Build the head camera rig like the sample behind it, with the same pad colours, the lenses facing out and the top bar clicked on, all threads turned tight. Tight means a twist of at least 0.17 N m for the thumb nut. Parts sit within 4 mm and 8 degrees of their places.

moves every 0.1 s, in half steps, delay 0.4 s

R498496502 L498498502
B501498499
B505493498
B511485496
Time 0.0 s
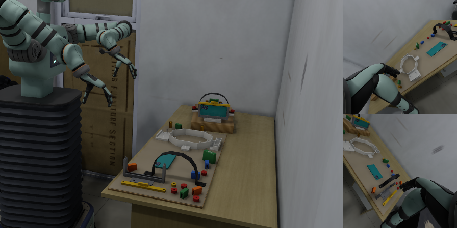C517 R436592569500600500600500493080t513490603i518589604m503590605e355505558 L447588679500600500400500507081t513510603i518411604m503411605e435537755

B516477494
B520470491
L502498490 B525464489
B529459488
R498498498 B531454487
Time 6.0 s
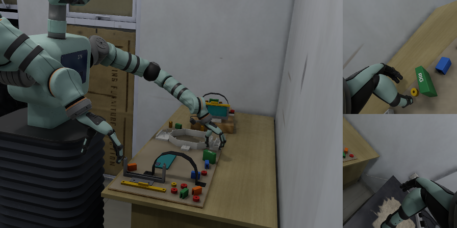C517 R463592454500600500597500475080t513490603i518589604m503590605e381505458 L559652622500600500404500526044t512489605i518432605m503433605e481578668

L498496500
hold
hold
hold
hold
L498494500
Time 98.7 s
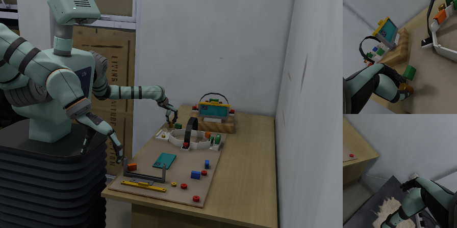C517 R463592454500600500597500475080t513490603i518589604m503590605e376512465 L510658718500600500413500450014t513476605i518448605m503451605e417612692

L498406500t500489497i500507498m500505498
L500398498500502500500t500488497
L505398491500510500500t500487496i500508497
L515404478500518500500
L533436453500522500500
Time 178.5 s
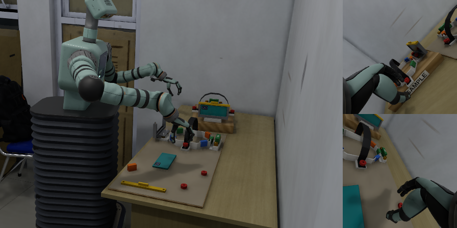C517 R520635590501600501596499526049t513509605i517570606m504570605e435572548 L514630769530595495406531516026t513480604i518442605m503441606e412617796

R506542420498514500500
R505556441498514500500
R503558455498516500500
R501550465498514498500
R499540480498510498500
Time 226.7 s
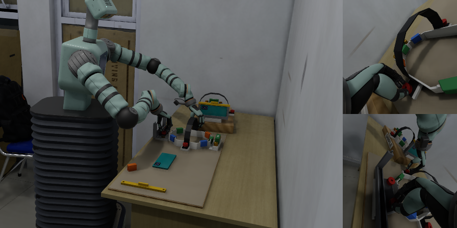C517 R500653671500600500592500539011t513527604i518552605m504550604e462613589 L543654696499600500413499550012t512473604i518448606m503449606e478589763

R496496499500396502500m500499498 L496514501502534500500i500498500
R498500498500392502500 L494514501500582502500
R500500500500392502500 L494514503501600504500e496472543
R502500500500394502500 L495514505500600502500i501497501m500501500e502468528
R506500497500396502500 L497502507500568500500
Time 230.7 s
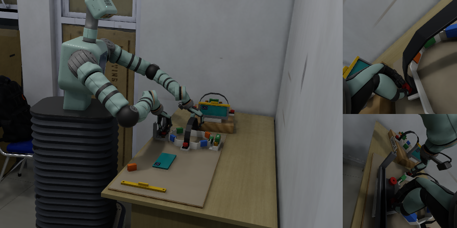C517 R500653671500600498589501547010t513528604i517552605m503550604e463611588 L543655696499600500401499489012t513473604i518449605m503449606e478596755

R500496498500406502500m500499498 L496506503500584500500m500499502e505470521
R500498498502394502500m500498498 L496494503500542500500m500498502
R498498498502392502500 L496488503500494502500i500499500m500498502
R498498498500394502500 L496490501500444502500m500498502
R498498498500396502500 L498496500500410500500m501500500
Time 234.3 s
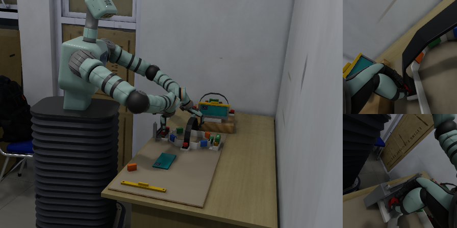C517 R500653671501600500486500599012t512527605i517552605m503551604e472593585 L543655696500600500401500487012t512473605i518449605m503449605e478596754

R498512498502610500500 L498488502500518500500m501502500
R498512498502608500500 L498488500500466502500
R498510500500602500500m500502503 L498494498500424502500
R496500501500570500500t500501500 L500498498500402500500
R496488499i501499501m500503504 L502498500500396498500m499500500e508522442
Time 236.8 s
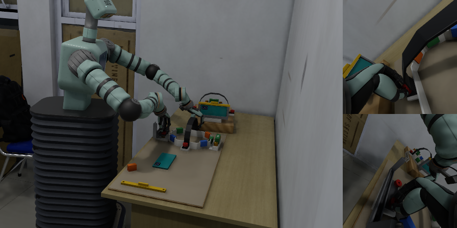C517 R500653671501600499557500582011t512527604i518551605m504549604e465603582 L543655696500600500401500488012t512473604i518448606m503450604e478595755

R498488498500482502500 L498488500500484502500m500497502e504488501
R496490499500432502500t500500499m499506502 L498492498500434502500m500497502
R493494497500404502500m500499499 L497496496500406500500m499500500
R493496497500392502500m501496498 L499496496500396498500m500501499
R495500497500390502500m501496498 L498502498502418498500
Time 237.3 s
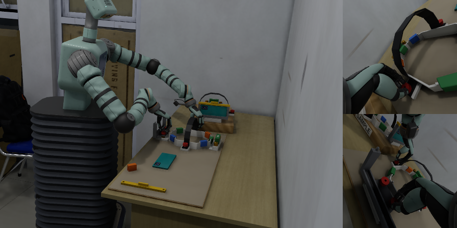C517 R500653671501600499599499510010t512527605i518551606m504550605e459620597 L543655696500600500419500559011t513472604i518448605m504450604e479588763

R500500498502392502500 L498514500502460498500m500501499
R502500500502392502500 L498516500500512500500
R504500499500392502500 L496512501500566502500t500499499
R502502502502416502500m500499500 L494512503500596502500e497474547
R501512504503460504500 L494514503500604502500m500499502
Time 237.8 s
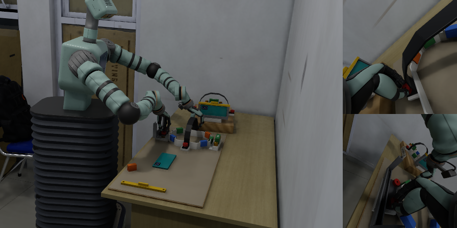C517 R499652670500600498559502581012t513528604i518551606m504553606e466603582 L543655696499600500401499489012t513473605i518449605m504448606e479594755

R500516500500510502500i500501500 L494506503500584500500
R499516496498562500500i501503500m499502500e483510478 L496494503498542500500
R497516496498596500500i501504501m499503501e472524474 L498490500500492502500m500498502e499504504
R495516497498606500500i501504501m499503501e466552487 L500492500500440502500e495528491
R496514499500608500500m500504502 L502496498500408500500m501500500
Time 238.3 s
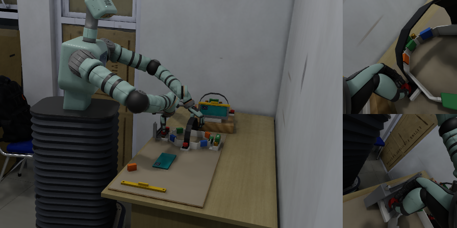C517 R499653671501600500486501599010t513528604i517550605m504550605e473593585 L543656696500600501406500535012t513473604i518449605m503449603e479589762

R498514498500610498500i500505502 L504498497500396498500m500501499
R500514498500612498500 L502502498500412498500
R500514498500612500500t501499501i500506503 L500510500502454498500
R498506500500590500500m500504503 L498514500502508500500
R498494500500546500500 L498514502500562502500
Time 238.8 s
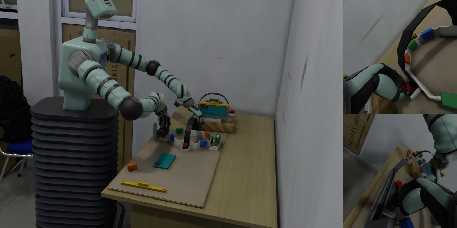C517 R500653671500600499552501585009t512528604i518549604m503550604e466602582 L543655697499600500406499533012t513473604i518449605m503447606e478592761

R500488500500494500500i500505502 L496512501500594502500i500499501e497474549
R500490500498442500500i500501500m500501500 L494512501500604502500m500498502
R498498500498408502500i500497499m500498499 L494508503500586502500
R498500498500396502500 L496496503500546500500t500500501m500498503
R497498496500392502500t499500500i500497499m500498499 L496490503500498500500i500498501e496502503
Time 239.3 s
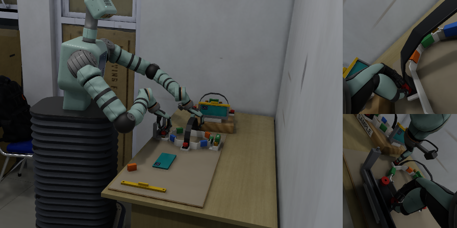C517 R499652671501600499600500510014t513527605i518554606m503553606e459620597 L543656696500600500400500505011t513473604i518450605m503450604e478594757

R498498498501390504500 L496492501500446500500m500498502e492526489
R498498498503392504500 L498496500500410500500e496536470
R500498498502394502500 L500498500500394500500i500501499m500500499
R502496500502410502500 L500502500500408498500
R500496502504450501500 L500510498502452498500m500501499
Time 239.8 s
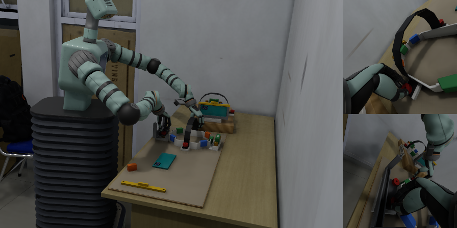C517 R499652671500600498570501571013t513527605i518553606m503552606e465603582 L543655696500600500419500558012t512473604i518449606m503449605e478589764

R498496502502484502500 L498514498502502500500
R496498501 L494512501500556500500
L494512503500592502500i501498501
L494512503500604502500t502500499e502468538
L496508503500590500500m500501499
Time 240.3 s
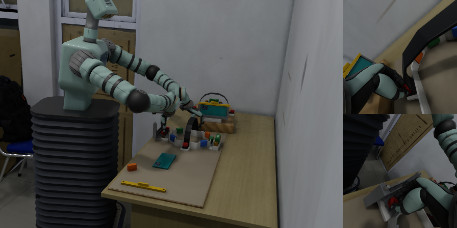C517 R500652670501600500485500599012t512527605i518552606m503551605e473592585 L543656696500600500401500485012t512473605i517450605m503448606e478596754

L496496503500550500500i500499501
L496488503500504502500m500501499
L496490501500454502500
L498494498500416500500t500500501
L500498498500398498500
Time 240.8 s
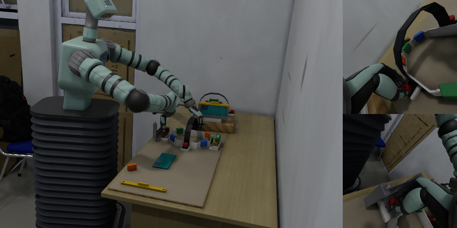C517 R500652671500600500484500599012t512527605i518551606m503551605e473592585 L543656696500600500416500554012t512473604i518449605m503448606e478590763

L500498498500404498500
L500496498502442498500i500501500
L498498500
hold
hold
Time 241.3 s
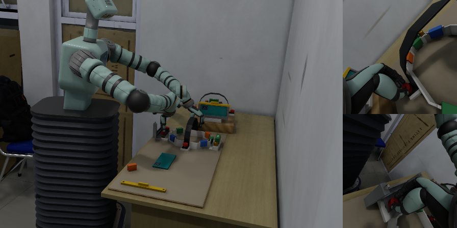C517 R499652671500600500484500599012t512527605i518551606m503551605e473592585 L543655696499600500400499510012t513473605i518448606m503449605e478593759

hold
R498498500 L498498500
R498508500 L498508498
R498514500500508500500 L498516498500506500500
R498514498498546498500e485512484 L496514501500544500500t499500500m500500501e500490524
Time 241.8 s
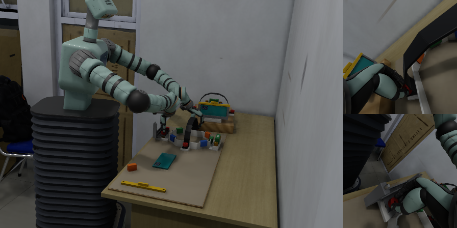C517 R500652670500600500484500599012t512527605i518551606m503551605e473592585 L543655696500600500401500484011t513473605i518449606m503449605e479595754

R498514498498586500500e478518473 L496514501500584502500m500499501
R498514498500602500500t501501499m500502502e469540480 L496514501501602504500i500499500
R498514498500604500500 L496512503500598502500m500499502
R500512500502606500500i500501500 L498502502500562500500t501501500i500499500
R500512500502608500500t502501500m500502503 L498490502500518500500
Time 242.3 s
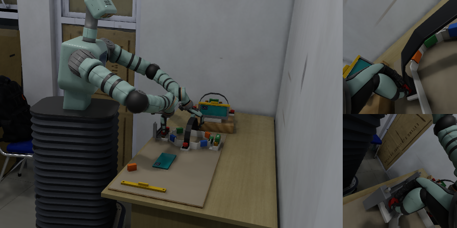C517 R500653671500600500491500600011t512526605i518551605m504550604e472593584 L543655696501600500400501491011t513473605i518449606m503449604e479594756

R498512498502610500500 L498490500500466502500t501501499e494520499
R498510500502606500500 L498494500500420502500e493538481
R496498501500568500500m500504504 L500498502500398500500m500500499
R496486501500522500500t501502500m500505504 L502500500500398498500
R498488498500464500500t500501500 L502506498502432498500t500500501
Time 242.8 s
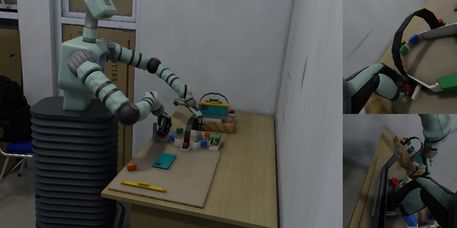C517 R500653671501600499582500557011t512526604i518551605m504550603e464608585 L543655696500600500419500559012t512473605i518448605m503449606e479587763

R498492498500418500500t499500500m500501500 L498512498502478498500
R496496499500396500500t499499500m500498498 L496510499502536498500
R496500499500390502500 L496512501500582500500
R500502500500392502500 L496512503500600502500i500501500m500501500e499470545
R502500500500394502500 L497512505500600502500
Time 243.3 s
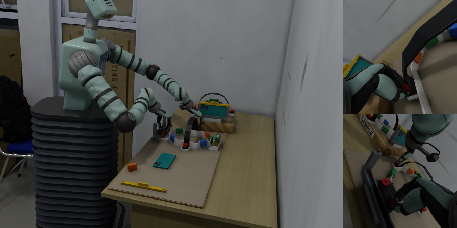C517 R500652671500600500599500514012t513528604i518552605m504553607e460617594 L543655696499600499401499490013t513473604i518448605m503448605e478596754

R504500497500396502500 L499500504500568500500m501502500
R506498497502398502500e530472528 L498490502500524498500i500502500
R502502500502428502500 L498488502500472500500m500502499
R496510503i500499500 L496492501500428500500m500502499
R494514499500526500500 L496496499500404498500m500500499
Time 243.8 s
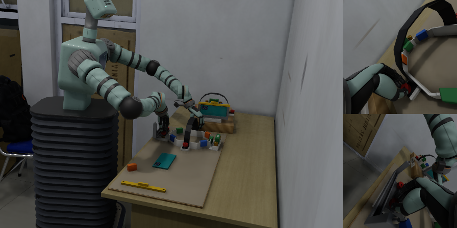C517 R499653671501600498535502594012t513527604i518552605m504552605e468597581 L543656696499600501414499550012t513472604i518447605m503447606e479590762

R493514497498576500500m500504502 L500498498500396498500i500499500m500499500
R496514499498600500500i500502501 L502506498500424498500
R496514499500606500500m500504502e463562493 L502516498
R496514501502610500500t502501500i500503501m499505502 L500514500502526500500
R498514502502612500500i500503501m499505503 L496512501500574502500e498480541
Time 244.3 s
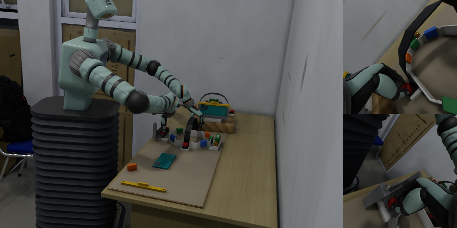C517 R500653671501600500488500599010t512527604i518550605m504549604e472593584 L543655696499600500404499528011t513473605i518449606m504449605e479591760

R500514502500608500500i500503501 L496514503500598502500m500499502e499470547
R500512502500606500500t501500501 L496514503500604502500t500499500m500499502e501470532
R500504500500578500500i500503501 L496504503500576502500t500499499
R500490500500536502500m500505503 L498492502500534500500
R500486498500482502500 L498490500500482502500i501498500m500498502e496512503
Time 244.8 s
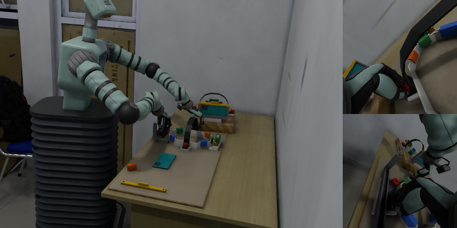C517 R500653671501600500580499560010t512528604i518550605m503551604e464607585 L543656696500600500401500510012t513473605i517450605m504449604e479592758

R498490498500430500500i500499500m500502502 L498492498500430502500i500499500e492534487
R493496497500400500500m500498499 L498496498500402500500i500501500m500500499e497538466
R493496497500390500500t500500499m500497498 L498496498502394498500t500501501i500501500m500501499
R495498497500390502500m500497498 L498504498502422498500
R500500498501392504500 L498514500502466498500
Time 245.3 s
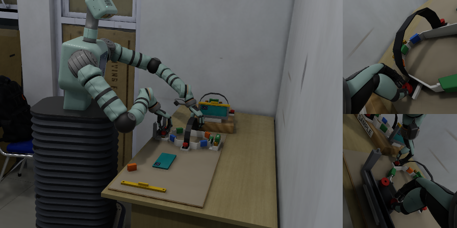C517 R500652671500600499599500517014t513528605i517553606m503555607e460618595 L543655696499600500416499554011t513472604i518448605m504448606e479588763

R502500500500392502500e535438505 L498514500500518500500
R502498500502392502500 L496512503500570502500t500499500
R502502502504420501500 L494512503500598502500
R501510504504464501500 L494514503500604502500m500498502
R500514502500516500500 L496506503498580500500e505472519
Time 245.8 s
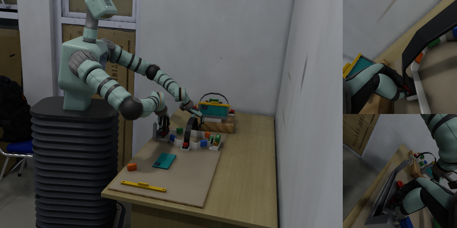C517 R499653670500600498540502592011t513528604i517552606m503552605e468597581 L543656696500600500401500485012t512473605i518449605m504449604e479596754

R500514498496568501500 L498492502498538498500
R500514498498598502500m500503502e476524475 L498490502500486500500m500498503e497508505
R498512498502606500500i500499499e462558488 L500494500500436502500m500499501e492532489
R498512498502610500500t502500501 L502496498500406500500
R498512500502612500500m500504503 L502498498500394498500m500501499
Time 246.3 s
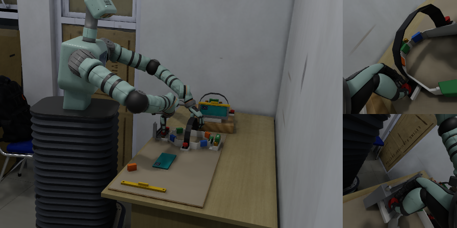C517 R499653671501600500491500600011t513527604i517552606m503549604e472593584 L543656696500600500418500557011t513472605i518448605m503449604e479589762

R498512498502612500500t504499501 L500504498500416498500
R500510500502612498500t506499501m500504504 L500512500502460498500
R498504500500586498500t506498501m500504504 L498514500502514500500
R498490502500542500500t507498501i500501500m499505504 L496514501500566502500
R498486500500490500500 L496514501500596502500m500499501e499472549
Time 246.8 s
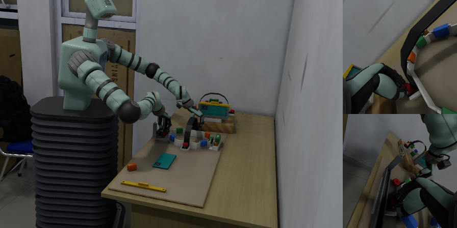C517 R500653671500600499577501564009t509528604i518551605m504549603e465606584 L543655696499600500400499502012t513472605i518449605m503448606e478595757

R500492500500440500500t499500500 L494514501500604502500
R500498498500408502500m500498499 L496506503500584502500t499501500m500498502
R500498498502394502500t497500500m500497498 L500494502500542500500t499502500
R500498498502392502500 L498488502500494500500m500497503
R498498498502394502500 L498490502500444500500
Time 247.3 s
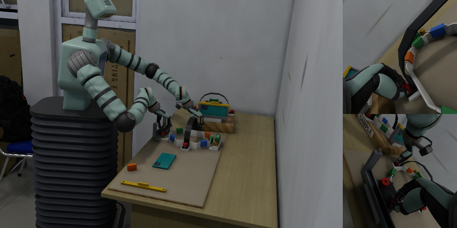C517 R499652671500600499599500517013t515527605i518551605m503554607e460618595 L543656696500600500403500526010t513472605i518448605m503450604e478593760

R498496498502396502500 L498496500498410498500m500499500
R500496498500396502500 L498498498498398498500m500501499
R502498500502412500500 L498502498500410498500
R500496502504450501500 L498510498502450498500
L498514498502502500500
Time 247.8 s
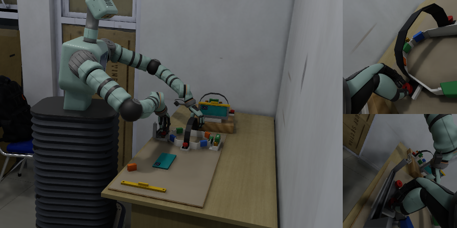C517 R499653671500600498552502585012t513527605i518552605m503551605e467599581 L543655696499600501414499550012t513473604i518448605m503448606e478590763

R496498501 L496512501500556502500e498486529
L496512503500592502500e497474547
L497512505500604502500t501500501e500472538
L497508505500590500500t500501501e502474524
L499494504498552498500
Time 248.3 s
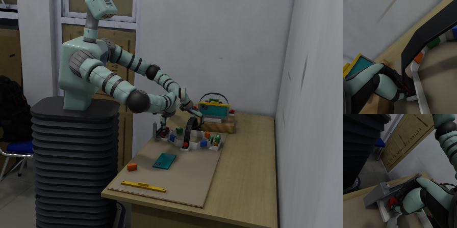C517 R500652670500600500484500599012t513527605i518552605m503551605e473592585 L543656696500600500401500489012t512473604i518449605m503448606e479595754

L498488502498504498500t497503501e497500507
L498490500500450500500t497503501i499502500e493526493
L496494499500412500500t499501500i500501500e496538472
L498496500500396498500
L500496498500406498500
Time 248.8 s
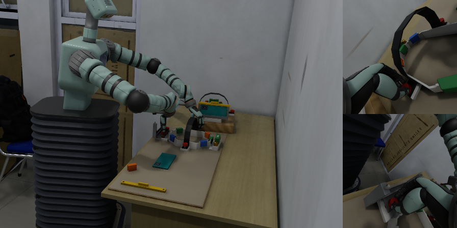C517 R500653671500600500484500599012t513527605i518552605m503551605e473593585 L543656696500600501419499559011t515471604i518447606m503448606e479588763

L500498498502446498500t500499500
Li500499500
hold
hold
L496498501
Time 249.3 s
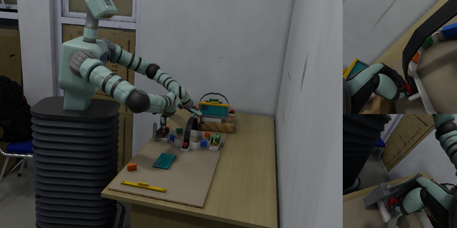C517 R499652671500600500484500599012t513527605i518552605m503551605e473592585 L543655696499600500400499499012t513473605i518449605m503448606e478595756

hold
hold
L498500498
hold
hold
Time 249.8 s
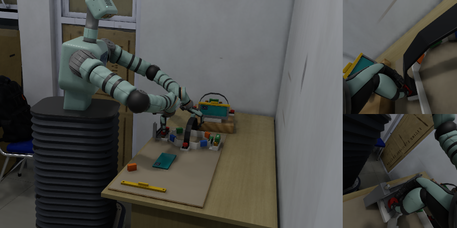C517 R500653671500600500484500599012t513527605i518552605m503551605e473592585 L543655696500600500401500484012t513473605i518448605m503448606e478596754

L496506503498500500500
L494514503498506500500
L494514503500544502500
L494514501500584502500
L494514503500600502500e499472545
L495512505500598502500t497502500m500498502e504466530
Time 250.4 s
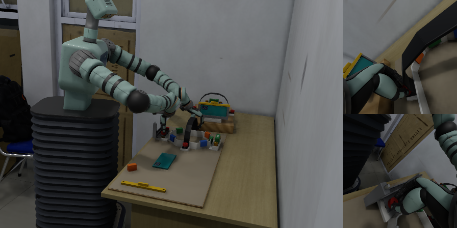C517 R500653671500600500484500599012t513527605i518552605m503551605e473592585 L543655696500600500401500484011t513473605i518448605m503449605e478596754

L499500504498564500500t496503500i500501500e504474516
L499488504498520498500t495504500m500495503
L498490502500468500500t495504500i500502499m500494503
L498494500500424502500t499501500m500497501
L498496498500400500500t501499500m501500500
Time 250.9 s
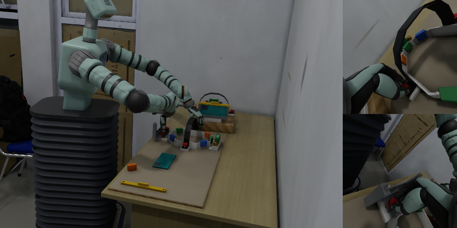C517 R499653671500600500484500599012t513527605i518552605m503551605e473593585 L542656696500600501410499543009t516471604i518447606m503452603e478590763

L500496498500396498500i500499500m500501499
L500496498502430498500m500502499
L498496498502472498500
hold
hold
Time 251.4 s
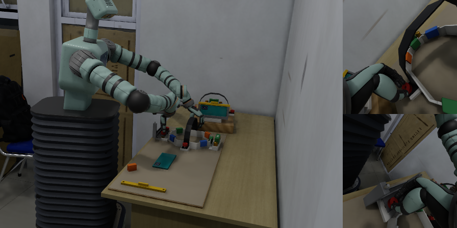C517 R500653671500600500484500599012t513527605i518552605m503551605e473592585 L543655696499600500403499526013t511474604i518449605m503447606e479592760

hold
L498498500
R498496500500504500500t500496500i500504501m500505500 L498498500500496500500t500505500i500495500m500495500
R498496502500514500500t500493500i500507501m500508500 L500496502500484500500t500508500i500493500m500492500
R497494505500518498500 L501496504502480500500
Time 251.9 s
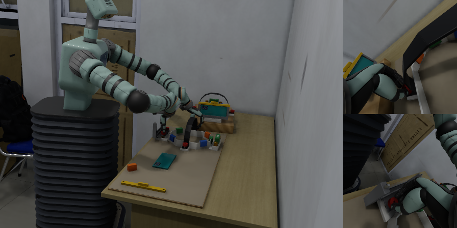C517 R500653671500600500484500599012t513527605i518552605m503551605e473592585 L543655696500600500401500484012t512473604i518448605m504449605e479595754

R496496503500512498500i500504500
R498500500500504500500 L498500500
R498506502 L498506500
R498510502 L498512500
R498512500 L498512500
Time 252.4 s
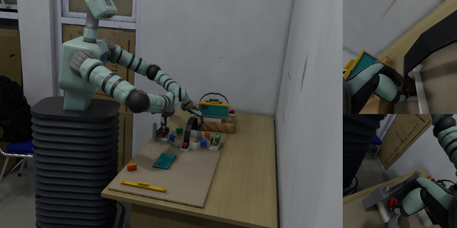C517 R500652671500600500493500600023t512521605i518557606m503558605e473592584 L543655696500600500403500475024t512479604i518443605m504442605e479595752

R498510500 L496508503
L496502503
hold
L498498500
hold
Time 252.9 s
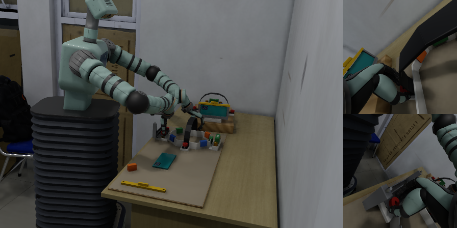C517 R500654671500600500494500600026t512520605i518559606m503559605e472593584 L543657696500600500403500474027t512481604i518441605m504441605e479597751

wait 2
L498496502
R496496503 L498494502
hold
L498496500
hold
Rt501503500i500497500m500498500 Lt500499500m500502500
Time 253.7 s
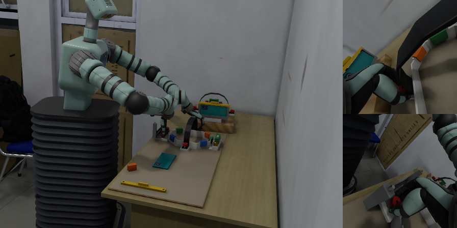C517 R500655671500600500494500600027t512520605i518559606m503559605e472594585 L543658697500600500403500474027t512481604i518441605m504441605e479597751

Ri500494500m500495500 Lt500495500i500504500m500505500
Ri500494500m500495500 Lm500505500
Ri500494500m500494500 Lt500501500m500505500
Ri500494500m500494500 Li500504500m500505500
Ri500499500m500494500 Lm500505500
Rt500502499m500494499 Li500504500m500505500
Rt501510498i500493498m501498499 Li500498500m500505500
